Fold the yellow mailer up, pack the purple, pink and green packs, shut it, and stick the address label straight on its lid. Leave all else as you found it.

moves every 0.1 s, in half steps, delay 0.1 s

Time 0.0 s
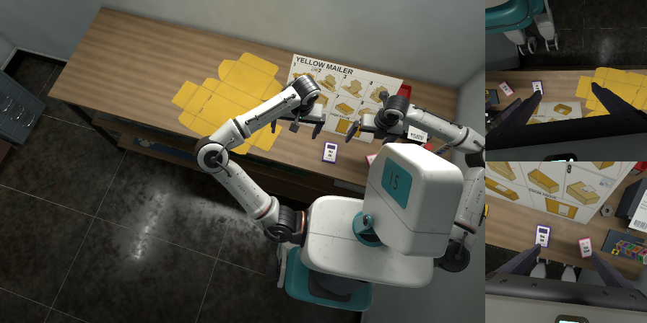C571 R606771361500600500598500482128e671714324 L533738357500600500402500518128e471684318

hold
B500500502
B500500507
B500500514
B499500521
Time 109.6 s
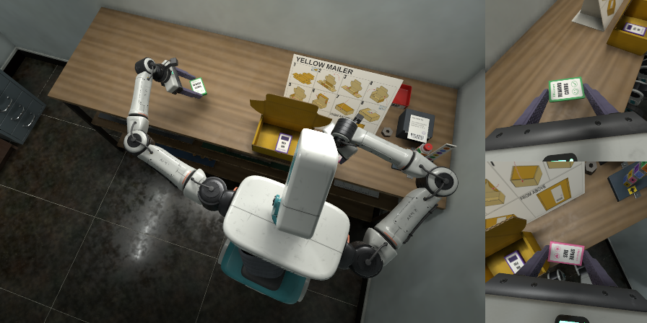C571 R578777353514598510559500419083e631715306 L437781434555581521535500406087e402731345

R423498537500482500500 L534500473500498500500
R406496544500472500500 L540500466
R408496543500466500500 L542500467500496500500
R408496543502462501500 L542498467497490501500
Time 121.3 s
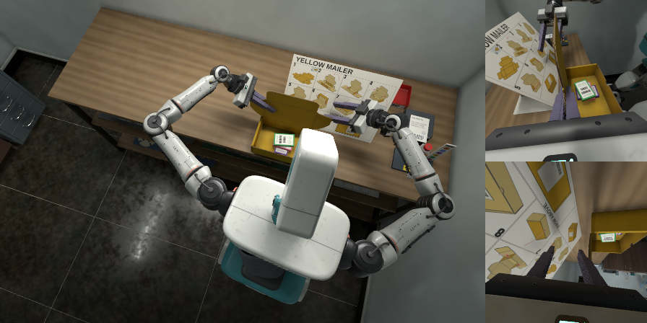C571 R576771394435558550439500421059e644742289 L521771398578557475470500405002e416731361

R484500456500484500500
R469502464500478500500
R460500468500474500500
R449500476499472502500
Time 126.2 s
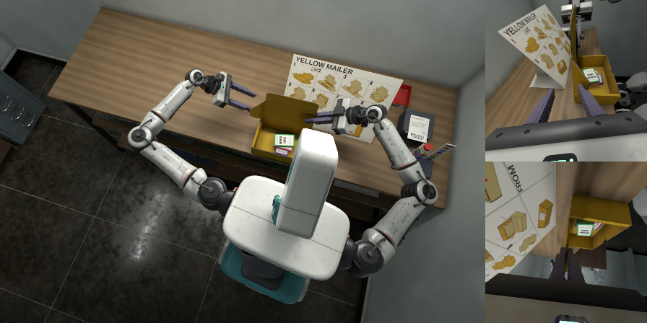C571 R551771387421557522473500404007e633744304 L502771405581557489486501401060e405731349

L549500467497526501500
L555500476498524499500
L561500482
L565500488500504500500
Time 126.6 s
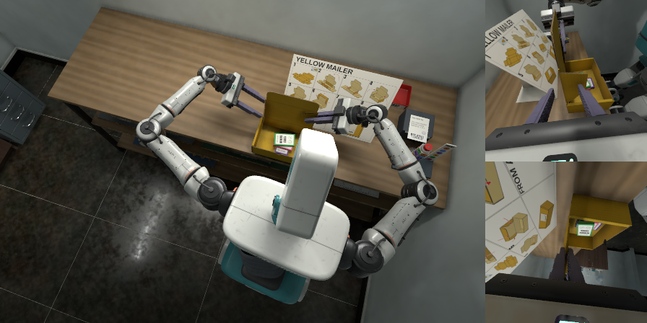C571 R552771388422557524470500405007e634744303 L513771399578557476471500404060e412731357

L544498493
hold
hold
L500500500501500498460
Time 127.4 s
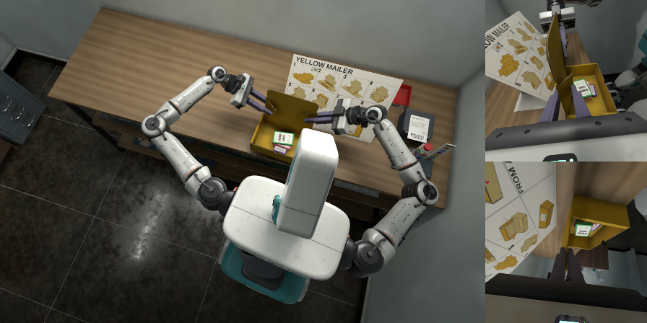C571 R551771388422557524471500404007e634744303 L518771399578558476470500405021e415731360

L501500498500498500490e497494501
L501500498500500500495e498496499
hold
hold
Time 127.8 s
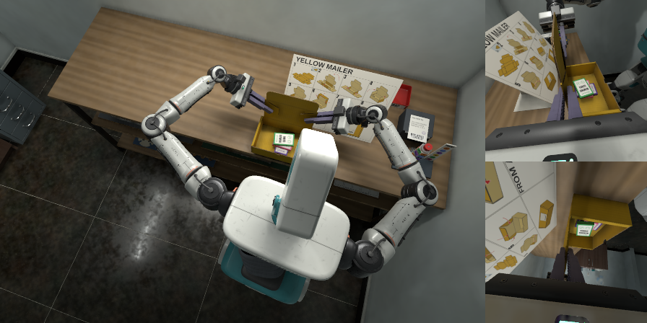C571 R551771388422557524470500404007e634744303 L518771399578558475470500405015e415730360

L500500500500498500485
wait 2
R499500502500502500540
R499500502500502500540
R500500500500502500540
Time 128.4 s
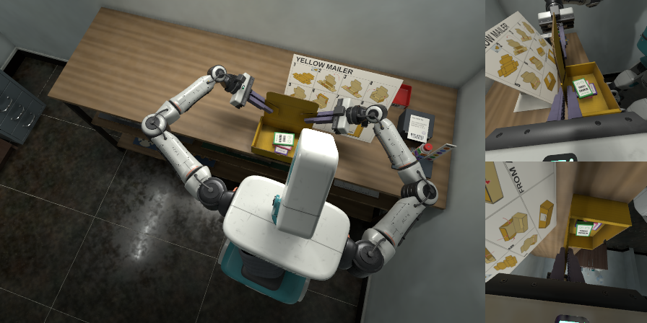C571 R551771388421557523472500404007e633744304 L518771398578558475470500405007e415730360

R500500500500504500540
R500500500500502500540
hold
hold
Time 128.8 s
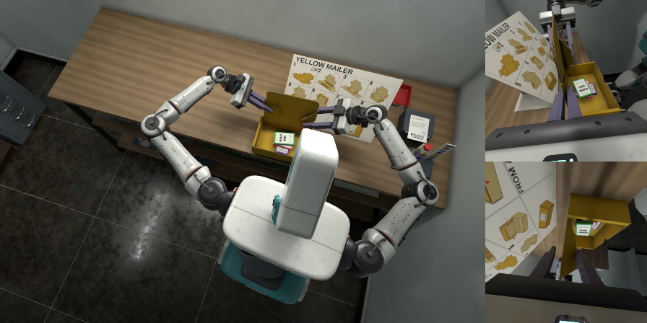C571 R551771388422557524471500404059e634744303 L518771399578558476471500404007e414730359

hold
R517496498
R556486488
R580470489
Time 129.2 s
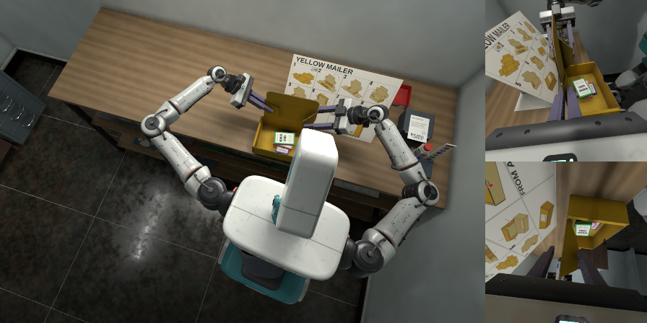C571 R556770387422557524471500404059e636744301 L518771399578558476471500404007e414730359

R576448505
R552432527
R525420542
R497424550
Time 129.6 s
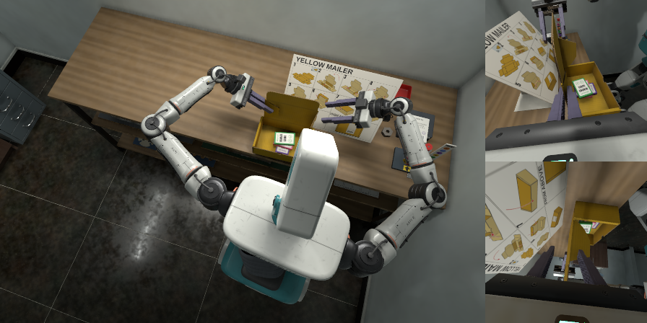C571 R569756391421557524471500404059e635737304 L518771399578558476471500404007e414730359

R463434551
R436454546
R417472538e450472540
R409486532e453478534
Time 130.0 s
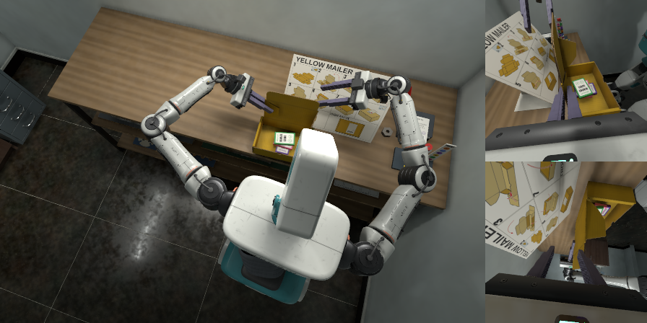C571 R556745401421557523471499404059e623729315 L518771399578558476471500404007e414730359

R406490530
R420492515
R453492482
R479494458
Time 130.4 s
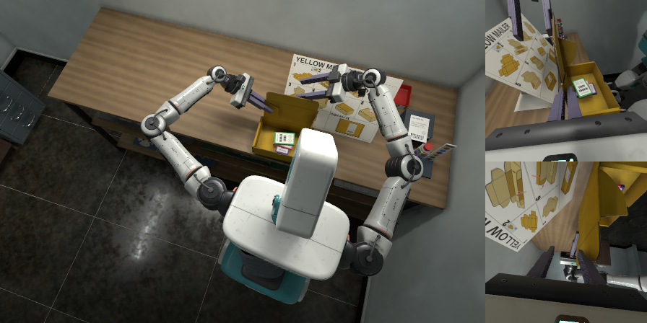C571 R540743403422558524471500404059e617726319 L518771398578558476470501405007e415730359

R487504451
R485514454
R484526456 L501500507
R481540459498498499488
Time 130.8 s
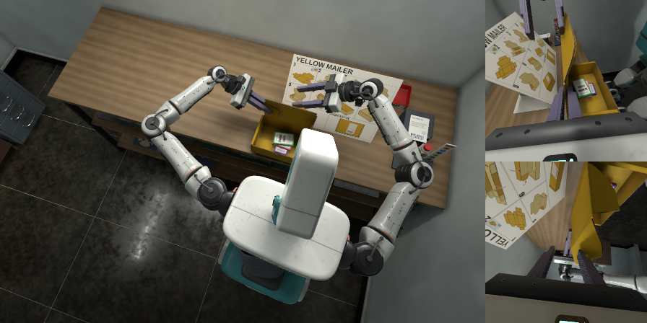C571 R538745394422556526469501405058e625729314 L518771398577558475468502405009e415731359

R467552463
R463552472 L501498507496494500540
R472542484 L504498506496494500540
R493532496 L489498508496494500540
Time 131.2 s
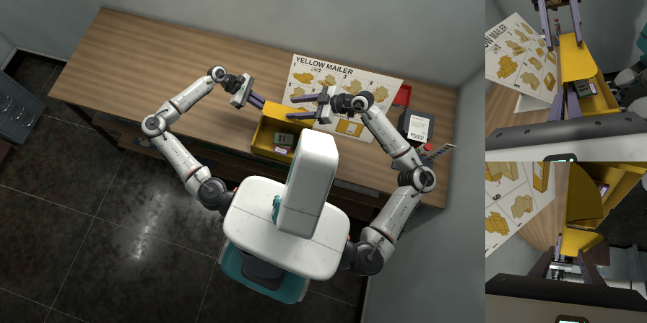C571 R532753389421557525470500405046e627733312 L518771398578558475469501405007e415731360

L460498516497496501540
L434498524497496501540
L426500525498498499522
L448514532498502499460
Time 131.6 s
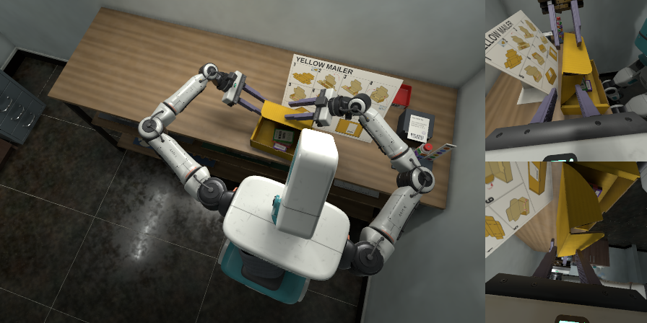C571 R532755388421557524470500404046e627734312 L506771402578557476471501404047e411731356

L493538548500510500460
R499512493504500497500 L533560549499516502460
R492522471513500496500 L559572526499518502500
R488532453520500492500 L569572497502516501474e566520543
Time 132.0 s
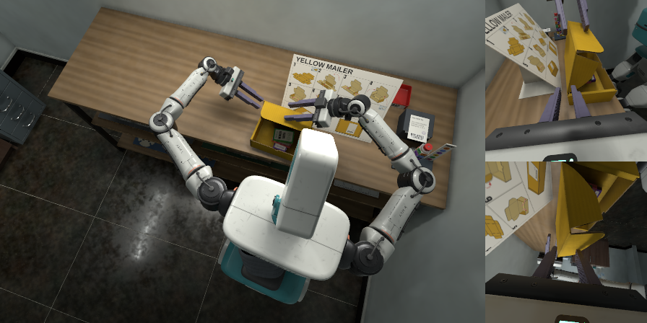C571 R531756385422556527470504405046e629734310 L510782411576557468461499408005e424735366

R488538449523500490500 L571568476502516501500
R488542453523500490500 L569560461502516501500
R490546459522500491500 L568552447500516500500
R492550462522500491500 L554538447500514500500
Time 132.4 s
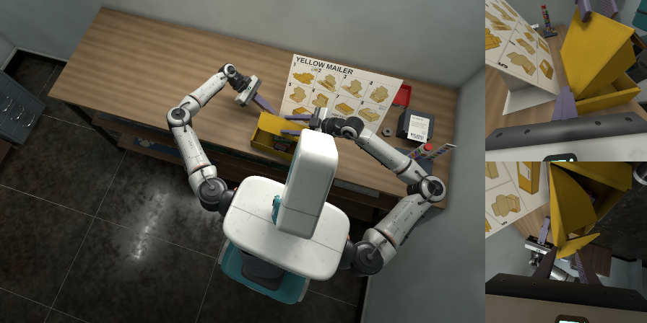C571 R527764375425556537471522407047e636736303 L525794404571557459450500413000e434740371

R492554467522500491500 L529522465
R493556474522500491500
R495558479522500491497
R498548486517500493508e503522490
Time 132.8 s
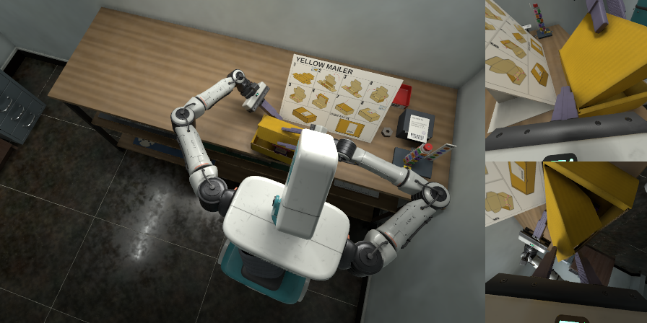C571 R525774368428552546473540413047e639740298 L529797400570557457448500415000e435741372

R502530496507502495500
hold
hold
hold
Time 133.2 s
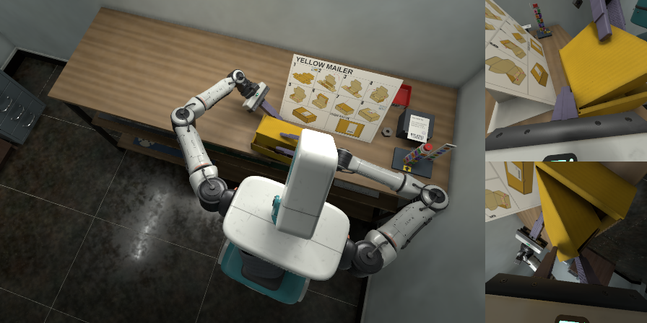C571 R525777367428551548473544414046e639742298 L529797400570557457448500415000e435741372

hold
R500500500500500500500 L500500500500500500500
hold
hold
hold
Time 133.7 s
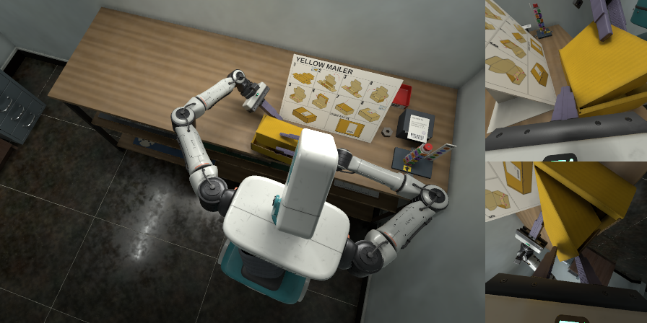C571 R525776366428551548473543414046e639742298 L529797400570557457448500415000e435741372

hold
R505504507 L499500497500502500500
R508508511500502496500 L500502496
R508508511 L500502496
hold
